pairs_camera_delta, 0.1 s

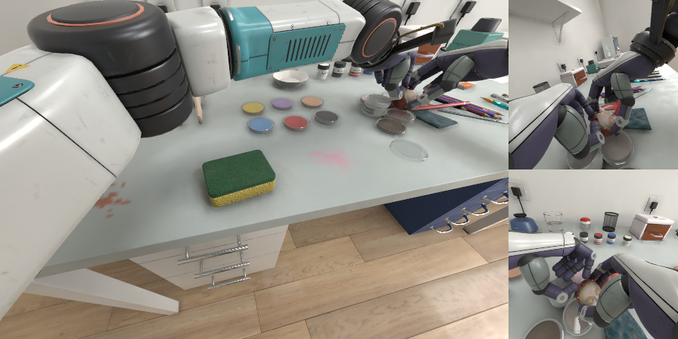R 354 -168 390, -52 51 69, 19 -72 67, 42, tips 15 16 122, 24 73 123, 6 71 123, -8 29 65, -17 31 56. L 335 -178 386, 54 59 60, -57 78 -26, 0, tips 18 -34 104, 18 -62 104, 6 -36 87, -8 -31 78, -18 -32 70. Camera 209, 0 -68 -73

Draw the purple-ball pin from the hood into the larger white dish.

R: position x=+0 y=+1 z=+0 rotation rx=+0.1 ry=+0.0 rz=+0.1 grip=-15 thumb thumb_x=+1 thumb_y=+18 thumb_z=-3 index index_x=-1 index_y=-9 index_z=-1 middle middle_x=+0 middle_y=-10 middle_z=-3 ring ring_x=+0 ring_y=+0 ring_z=+0 little little_x=+0 little_y=+0 little_z=+0 | L: position x=+5 y=+4 z=+0 rotation rx=+0.0 ry=-0.1 rz=-0.1 grip=+1 thumb thumb_x=+0 thumb_y=+0 thumb_z=+0 index index_x=+0 index_y=+0 index_z=+0 middle middle_x=+0 middle_y=+0 middle_z=+0 ring ring_x=+0 ring_y=+0 ring_z=+0 little little_x=+1 little_y=+0 little_z=+1
